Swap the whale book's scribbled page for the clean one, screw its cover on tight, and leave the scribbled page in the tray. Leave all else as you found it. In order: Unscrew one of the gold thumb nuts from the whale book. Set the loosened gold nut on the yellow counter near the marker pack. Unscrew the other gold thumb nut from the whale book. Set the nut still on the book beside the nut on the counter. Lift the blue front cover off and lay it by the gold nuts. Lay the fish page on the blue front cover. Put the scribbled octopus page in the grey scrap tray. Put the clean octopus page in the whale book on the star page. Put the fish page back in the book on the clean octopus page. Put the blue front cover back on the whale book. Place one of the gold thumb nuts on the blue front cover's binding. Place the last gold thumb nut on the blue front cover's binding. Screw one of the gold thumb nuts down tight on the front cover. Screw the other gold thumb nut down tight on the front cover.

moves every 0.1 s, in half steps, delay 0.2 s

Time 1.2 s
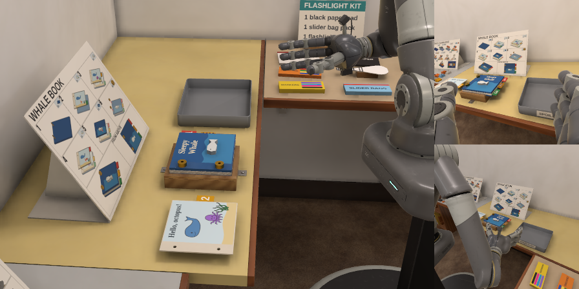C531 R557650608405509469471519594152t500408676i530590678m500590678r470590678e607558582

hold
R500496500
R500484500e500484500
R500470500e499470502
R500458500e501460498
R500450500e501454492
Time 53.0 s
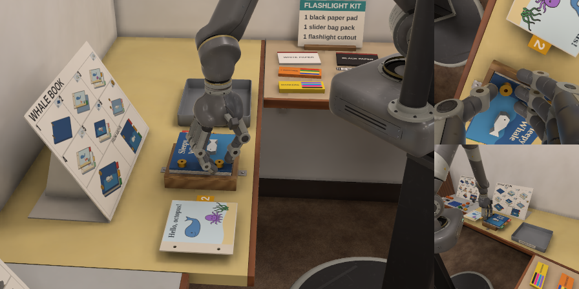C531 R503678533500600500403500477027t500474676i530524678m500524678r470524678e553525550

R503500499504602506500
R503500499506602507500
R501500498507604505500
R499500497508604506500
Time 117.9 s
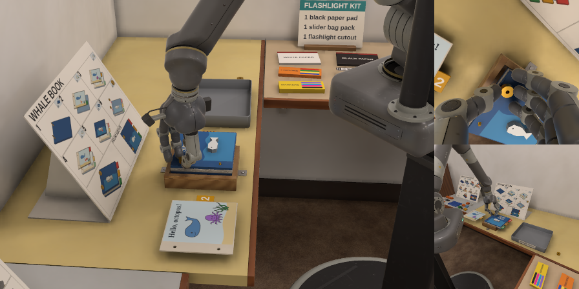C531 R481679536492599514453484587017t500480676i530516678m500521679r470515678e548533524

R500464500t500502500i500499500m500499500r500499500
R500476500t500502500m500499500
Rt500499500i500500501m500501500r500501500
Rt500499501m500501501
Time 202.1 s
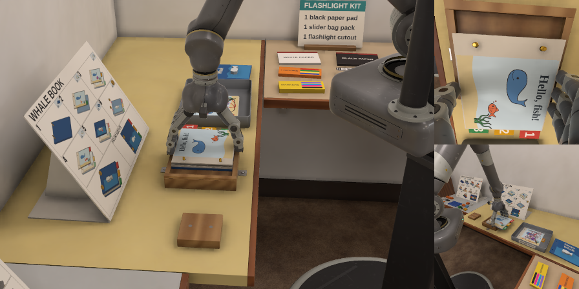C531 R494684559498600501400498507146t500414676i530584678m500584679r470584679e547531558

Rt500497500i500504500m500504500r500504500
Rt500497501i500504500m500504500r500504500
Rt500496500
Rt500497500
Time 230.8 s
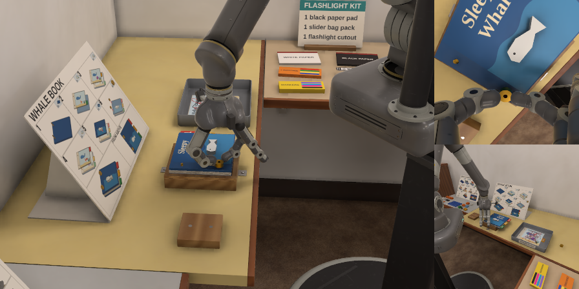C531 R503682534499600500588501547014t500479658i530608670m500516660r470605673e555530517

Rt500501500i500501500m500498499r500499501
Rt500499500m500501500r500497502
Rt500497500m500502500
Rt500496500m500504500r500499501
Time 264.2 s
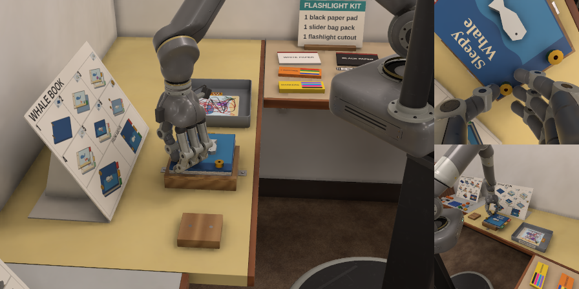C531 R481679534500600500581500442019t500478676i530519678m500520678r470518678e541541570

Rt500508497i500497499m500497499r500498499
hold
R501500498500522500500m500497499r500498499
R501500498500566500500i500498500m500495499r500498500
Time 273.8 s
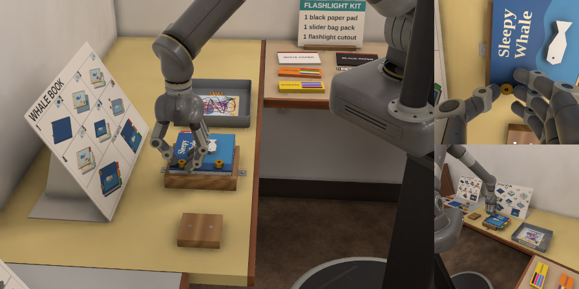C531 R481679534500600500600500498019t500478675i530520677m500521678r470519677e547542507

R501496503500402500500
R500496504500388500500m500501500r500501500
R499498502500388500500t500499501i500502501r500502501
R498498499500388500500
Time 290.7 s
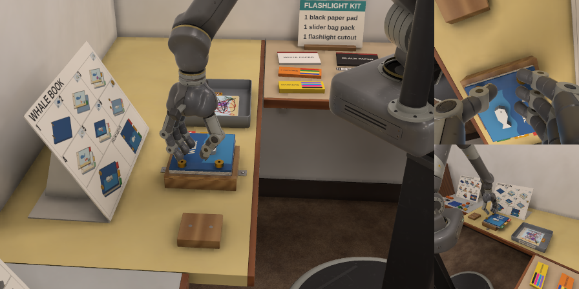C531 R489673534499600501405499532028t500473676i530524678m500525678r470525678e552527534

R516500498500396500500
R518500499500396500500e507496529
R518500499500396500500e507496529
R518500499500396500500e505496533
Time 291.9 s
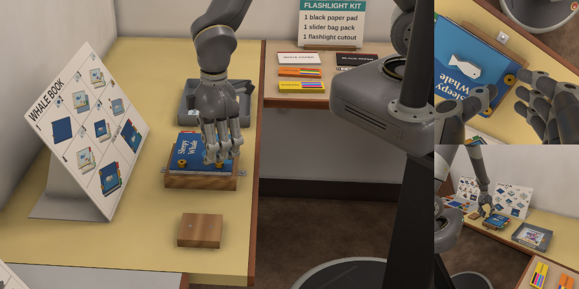C531 R501673533499600500561501421028t500473676i530524678m500525678r470525678e556525559

hold
hold
hold
R500516500
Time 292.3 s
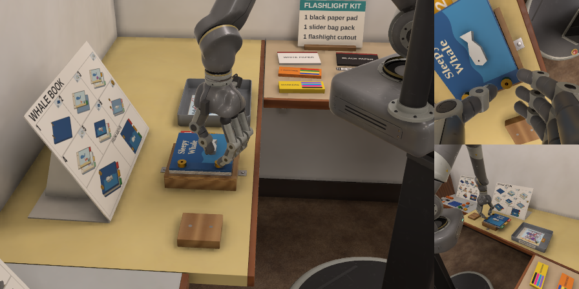C531 R503673533500600501586500449028t500473676i530524678m500525678r470525678e556525562

R502530501e481512494
R500528500e482512492
R501518498e486508496
R502510501e495504498
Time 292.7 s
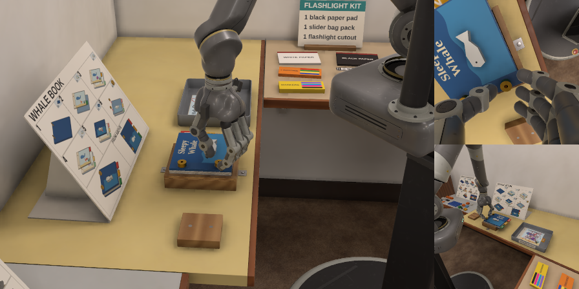C531 R503676533500600500585500448028t500473676i530524678m500525678r470525678e553527561

hold
R500500500
Rt500504500i500496500m500496500r500496500
Rt500505500i500495500m500495500
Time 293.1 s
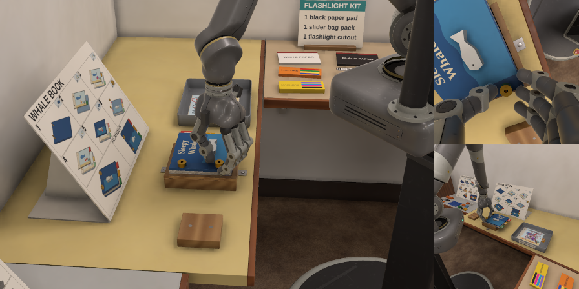C531 R503679533500600500585500448028t500473676i530524678m500525678r470525678e552528560

Rr500496500
Rt500505500i500496500m500496500r500495500
Rt500502500i500499500m500499500r500499500
Rt500504498i500499499m500499499r500499499
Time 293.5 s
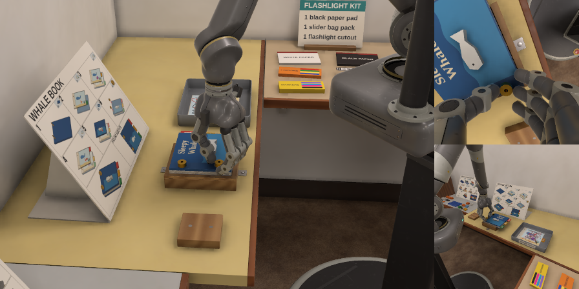C531 R503679533500600501585500448020t500477676i530520678m500520678r470521678e552528560

Rt500507497i500498499m500497499r500498499
hold
Rt500507498i500497500m500496499r500497500
Rm500495499
hold
Rt500507498i500498500m500494499
Ri500498499m500494498r500499499
R503500499500508500500
R501500498500548500500r500499500
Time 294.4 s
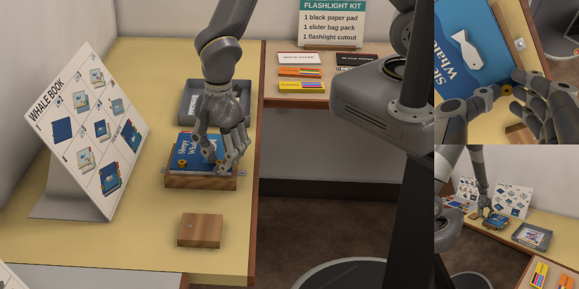C531 R503679533500600501585500448016t500480675i530515677m500519678r470516677e552528560

R501500498500592500500
R501500498500610500500
R501500498499614502500
R499500497499614502500t500506498m500495499
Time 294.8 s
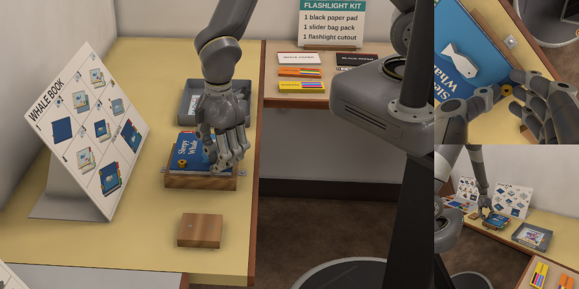C531 R503679533500600501552500415016t500479675i530513676m500519678r470515677e552527555

R499498497500614500500i500501501e504494456
R499500497498614499500
R499500497500616500500r500501500
R499500497500616500500t500506498m500496499
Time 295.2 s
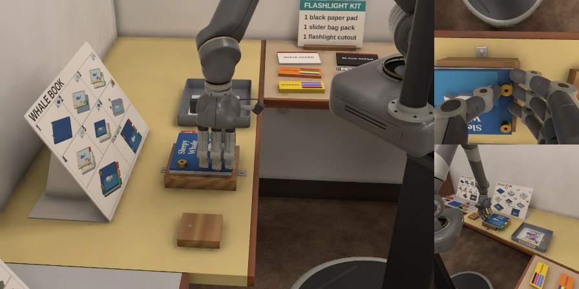C531 R503679533500600500478500402016t500479676i530514676m500519678r470515677e553526548

R497500497500614500500
R496500498500614500500
R498500499499614502500t500505499e506500452
R498500499501614503500
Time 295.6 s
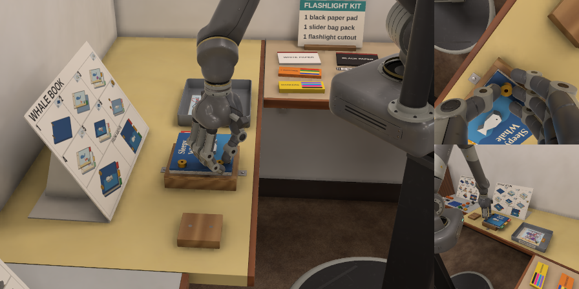C531 R503679533501600500411501455016t500479676i530515677m500519678r470516677e554525540

R496500498502614501500
R498500499500614500500i500501500
R497500501499614502500r500501500
R497500501499616502500t500504498m500497498
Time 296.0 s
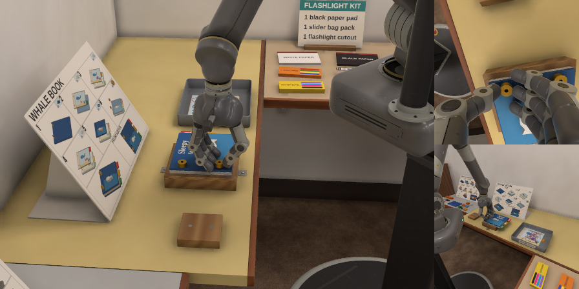C531 R503679533500600500408500540017t500479676i530515677m500519678r470516677e555526530

R498500499500614500500t500503499m500497499
R500500500502614501500
R499500502502614501500t500504499m500495498
R500500500500612500500
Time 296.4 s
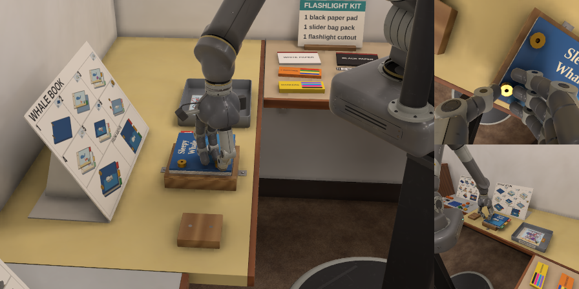C531 R503679533500600499473501596017t500479676i530515677m500520678r470517677e556527521

R500500500500612500500i500499500r500499500
R500500500500612500500
R502500501500612500500t500503499m500496499e510528439
R502500501502612501500t500501500i500501500m500499500r500501500
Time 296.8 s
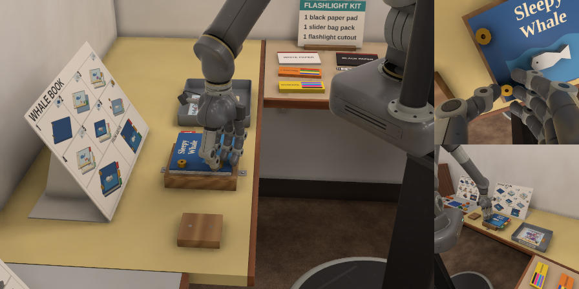C531 R503679533500600500566500575017t500479676i530515677m500520678r470516677e558532507

R501500498503604499500t500499500m500501500
R501500498500564500500t500498500i500503500m500502500r500503500
R500500500500522500500t500497500i500504500m500503500r500504500
R501500503r500503500
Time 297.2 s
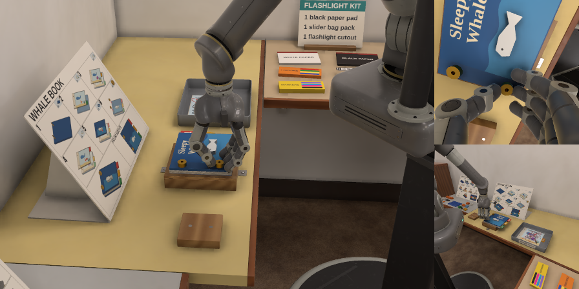C531 R503679533500600500599500511018t500479676i530515677m500520678r470517677e560537497

R502500501500498500500m500501500
R500500500i500503501r500501501
R500500500500492500500r500502501
R502498501500450500500i500503501
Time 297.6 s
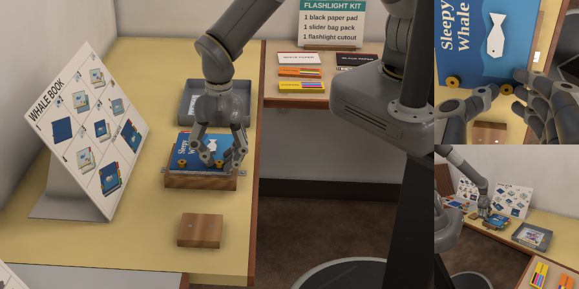C531 R503679533500600500600500501023t500476676i530519677m500523678r470520677e560538495

R501498503500408500500i500502500
R499498502500390500500r500501500
R497500501500388500500
R498500499500386500500
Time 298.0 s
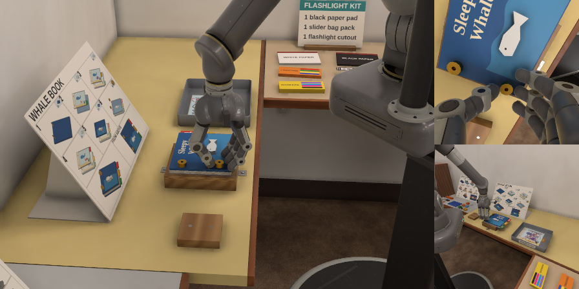C531 R503679533500600500588500548023t500476676i530522678m500523678r470521678e559533504

R500498500500388500500
R500498500500388500500
R500500500498388499500
R499500502498388499500
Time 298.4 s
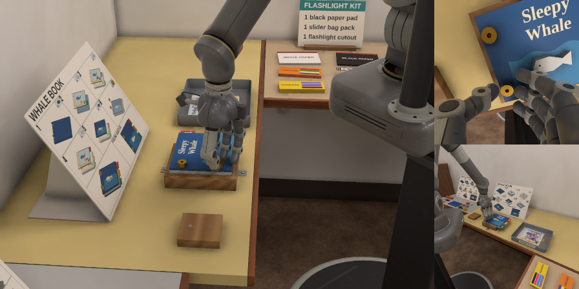C531 R503679533500600500529500596023t500476676i530522678m500523678r470522678e558529513

R497498501500388500500
R500498500500388500500
R501500498500388500500
R500500500500388500500
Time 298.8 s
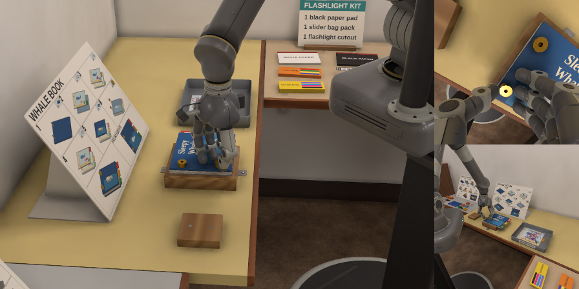C531 R503678533500600500436500577023t500476676i530522678m500523678r470522678e556526527

R500500500500388500500e494498534
R499500497500388500500
R501500498501388498500
R500500500500388500500
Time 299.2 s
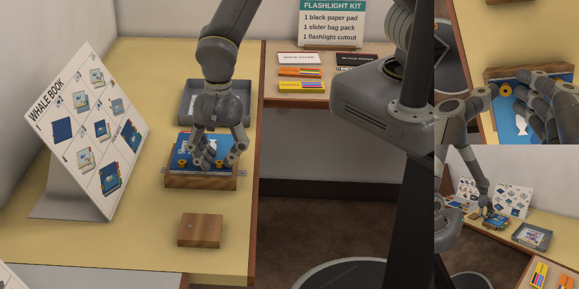C531 R503678533500600500401500511023t500476676i530522678m500523678r470522678e555525534

R500500500498388499500
R500500500500388500500
R500500500500388500500t500500499
R503500499500388500500
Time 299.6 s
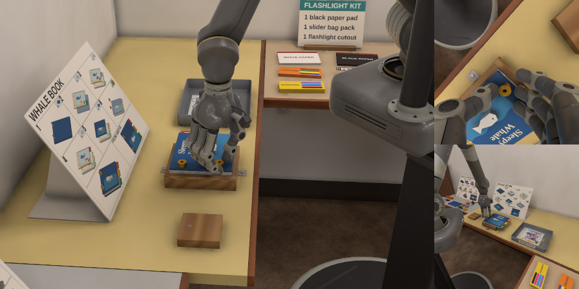C531 R503678533500600500437500423024t500475676i530522678m500523678r470522678e553525545

R503500499500388500500
R503502499500388500500e494506532
R502504501500388500500t500504500i500496500m500495500r500496500
R502502501500388500500i500495500r500495500
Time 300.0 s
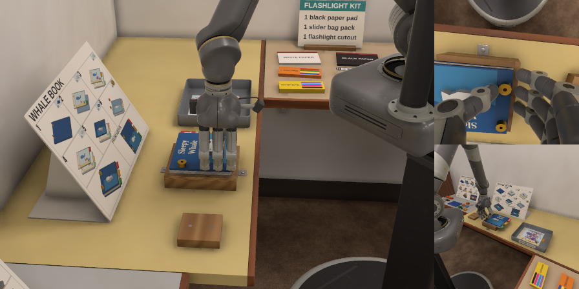C531 R503678533500600500519500402024t500475675i530522678m500523678r470522678e552526553

R501502503500396500500t500501500i500499500m500499500r500499500
R500500500500436500500t500502499i500500499m500500499r500500499
Rt500505498i500499499m500498498r500500499
Rt500506497r500498499
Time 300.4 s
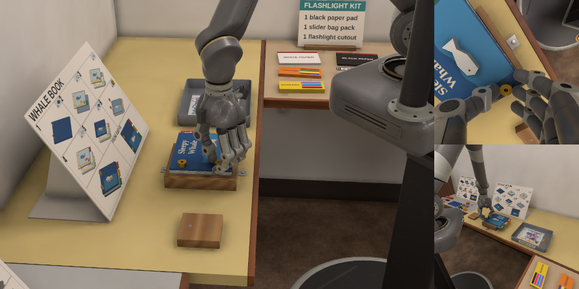C531 R503679533500600500580500441019t500477676i530519678m500519679r470519678e551528560

R502500501t500506498i500497499m500497499
Rt500502499i500499500m500499500r500499500
Rt500501500i500501500
R502500501r500501501
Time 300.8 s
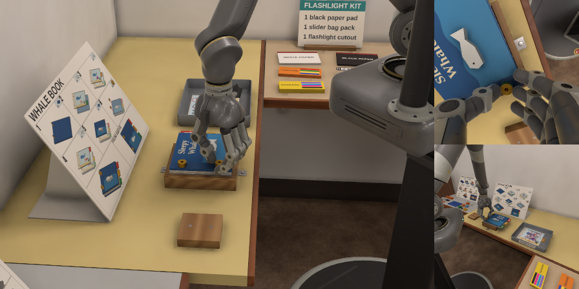C531 R503679533500600500585500448017t500479674i530518677m500519677r470518677e551528561

hold
R502500501
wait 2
R502500501500548500500
R501500498500596500500
R499500497500612500500t500503499i500499500r500499499e504492456
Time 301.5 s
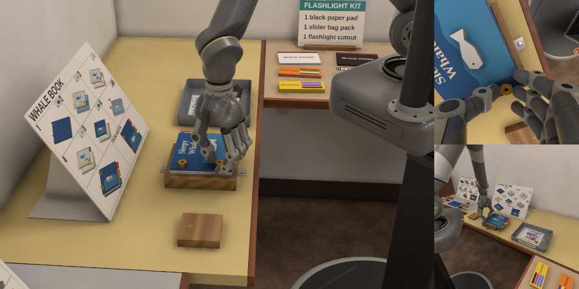C531 R503679533500600500576500435018t500478675i530519677m500519678r470519678e552527559

R501500498500614500500m500498499
R501500498500614500500t500505499i500498500r500498500
R501500498498612499500m500497500r500499500
R501500498498612499500t500507498i500498500m500497500r500498500
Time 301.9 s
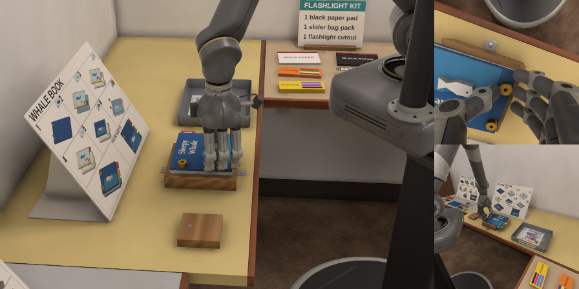C531 R503679533500600500510500401017t500478675i530518677m500519677r470518677e552526552

R501500498500612500500
R499500497500614500500t500507498i500498500m500495499r500498500e504498451
R499502497500614500500
R499500497500612500500t500507498r500498500
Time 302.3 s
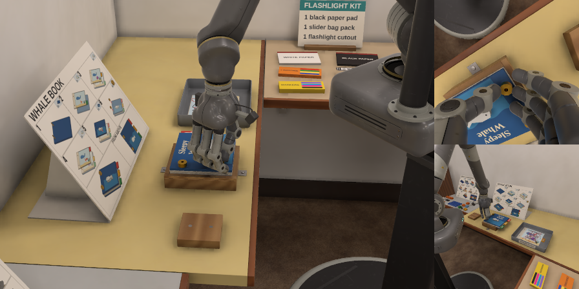C531 R503679533500600500430500429016t500479675i530516677m500519678r470516677e553525545

R499500497500612500500i500499500
R499502497500612500500m500495498r500499499
R497502497500612500500t500507498
R496500498500612500500
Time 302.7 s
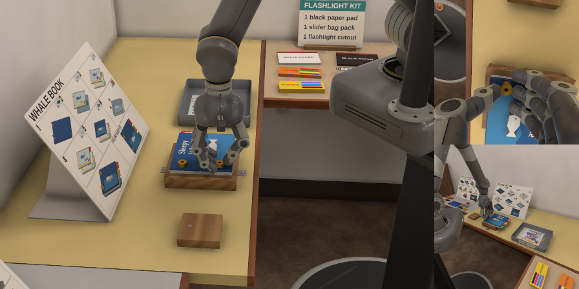C531 R503679534500600500402500520016t500480675i530515677m500519678r470514677e555525533

R496500498501612503500t500506498
R498502499501614503500
R498502499500614500500
R498502499500612500500e505514445
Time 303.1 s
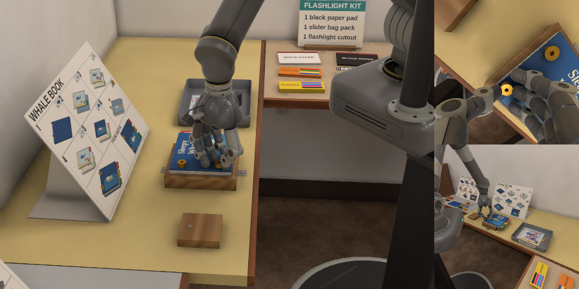C531 R503679533500600500443500582016t500480675i530515677m500519678r470514676e555526526

R500500500500612500500
R500500500502612501500
R500502500502612501500
R500502500500614500500t500502500i500501500m500495499r500502501
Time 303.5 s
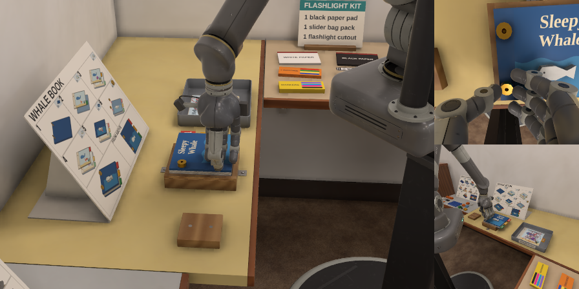C531 R504679533500600500527500596015t500480675i530515677m500519678r470514676e557528515

R502502501500614500500m500496499r500501501
R502502501500612500500t500501500m500499500r500501500
R502502501500604500500t500500499m500501500
R502502501501564498500t500499499i500502500m500503500r500501499
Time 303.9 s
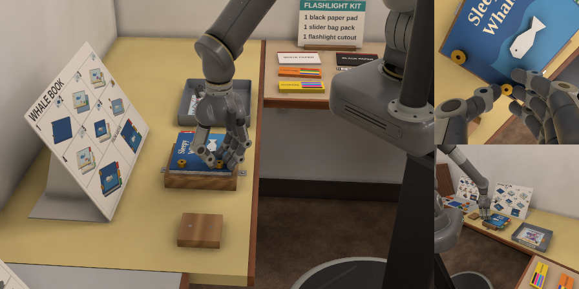C531 R503679533500600500595501530016t500480676i530516677m500519678r470515677e559535501

R502502501501520498500t500498500i500503500m500503500r500503500
Rt500498500
Rm500501500
R503500499500490500500
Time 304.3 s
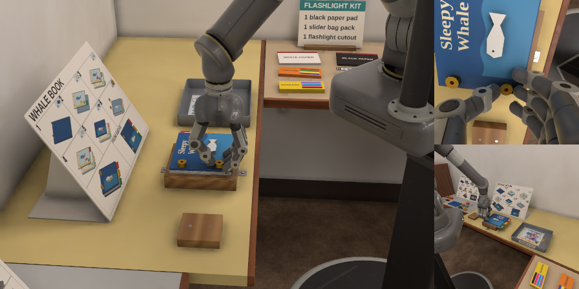C531 R503679533500600500600500501020t500478675i530518677m500522678r470517676e560537496

R502498501500450500500
R499498502500408500500
R499498502500390500500
R500498500500388500500e494476548
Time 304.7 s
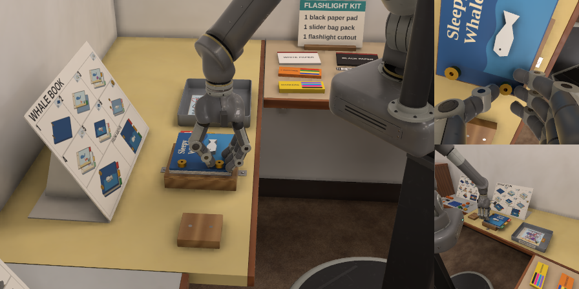C531 R504679533500600500596500528022t500477675i530519677m500522678r470518677e559536499

R500498500500388500500i500502500r500502500
R499500502500388500500i500503501r500503501
R497500501500388500500t500499501i500503501r500503501
R498500499500388500500r500503501
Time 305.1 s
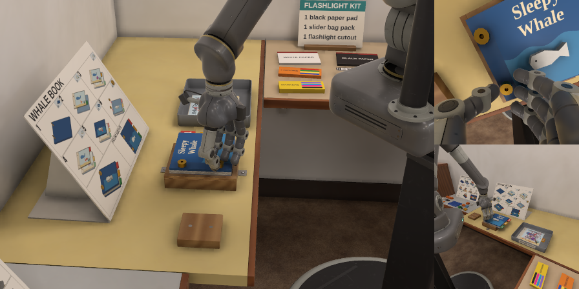C531 R503679533500600500540500592022t500477675i530519677m500522678r470519677e558530510

R498498499498388499500
R500498500498388499500i500501500
R499500502500388500500
R500500500500388500500
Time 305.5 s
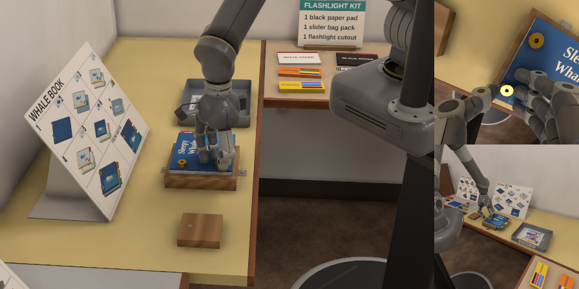C531 R503678533500600500455500589023t500476676i530521678m500522678r470522678e556527522

R499500497500388500500
R500500500500388500500
R500500500500388500500e495498535
R501500498498388499500
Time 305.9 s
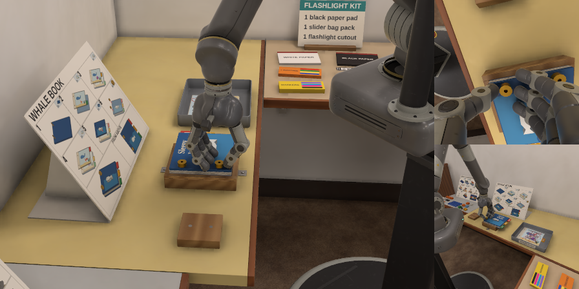C531 R503679533500600500401499511023t500476676i530522678m500522678r470522678e555525534

R501500498501388498500
R500500500500388500500
R503500499500388500500
R502500501500388500500
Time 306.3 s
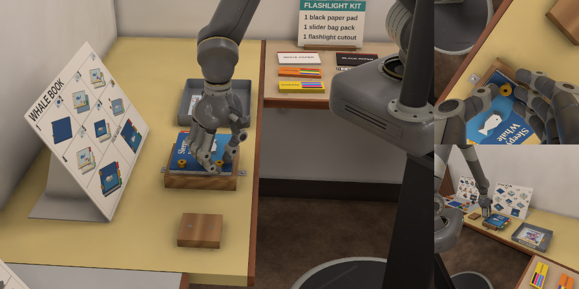C531 R503679533500600500421500438023t500475676i530522678m500522678r470522678e554525540

R501500498500388500500
R500500500500388500500e498506534
R502502501501388498500
R503504499501388498500t500501500i500496500m500496500r500497500
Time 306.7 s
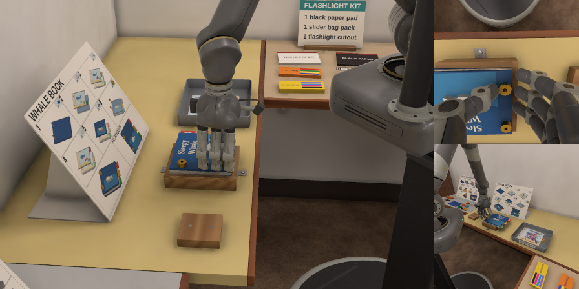C531 R503679533499600500508500400023t500475676i530522678m500522678r470522678e553526551

R502502501500388500500i500495500m500495500r500496500
R502500501500396500500i500496500r500496500
R502500501498436499500t500504499i500501500m500500499r500501500
R500500500t500507498i500500499m500500499r500500499
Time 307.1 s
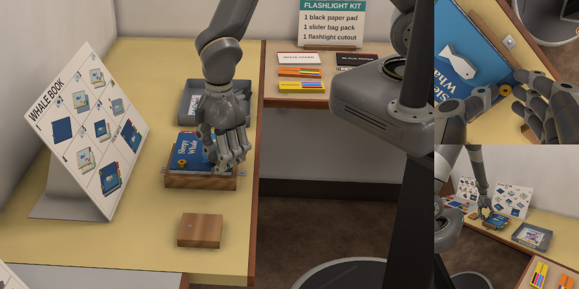C531 R504679533500600501580500441019t500476676i530518678m500518678r470519678e552528560

R500500500500498500500t500510497i500499499m500498499r500499499
Rm500497499
Ri500497499m500495498r500497499
R502500501500510500500r500498500
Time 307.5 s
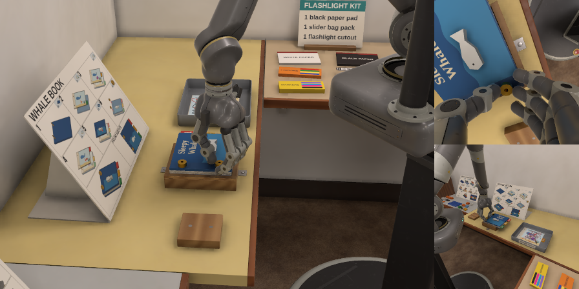C531 R503679533500600500586500449017t500479675i530518677m500520678r470519677e551528561

R503500499500550500500r500498500
R501500498500592500500m500494499
R501500498500610500500t500507498e502490455
R501500498500614500500i500499500
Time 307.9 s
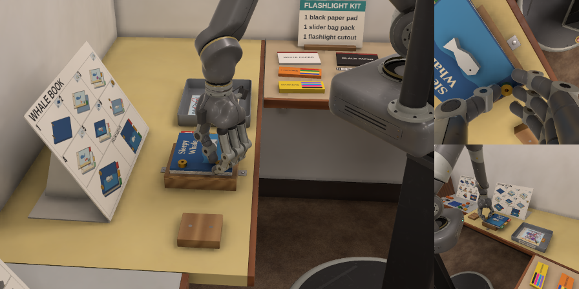C531 R503679533500600500569500428017t500479675i530516677m500519677r470517677e552528559

R501500498500614500500
R499500497500616500500t500508497
R499500497500616500500
R499500497500614500500r500499500
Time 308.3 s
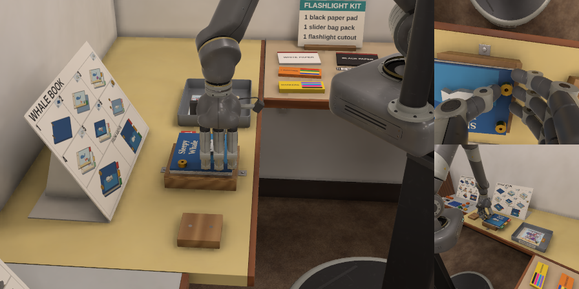C531 R503679533500600500478500402016t500479676i530515676m500519678r470516677e553526548

R499500497500614500500
R499500497499614502500t500507498e505500454
R497500497499614502500
R497500497500614500500
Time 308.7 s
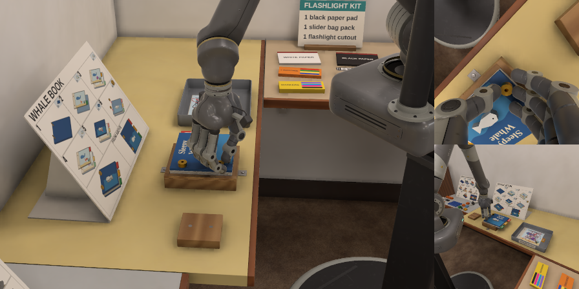C531 R503679533500600500411500455016t500479676i530515676m500519678r470515677e554525539

R496500498500614500500r500501500
R496500500500614500500t500506498
R497502501502614501500
R497502501502614501500t500505498
